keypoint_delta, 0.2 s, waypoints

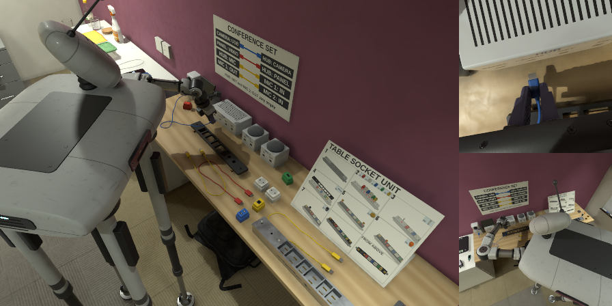R -91 960 1280, 27 94 19, 60 -1 -80, 15. Base. Camera 1007, 0 68 73, 100 0 0

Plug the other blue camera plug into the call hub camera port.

R510503504509500487491500511
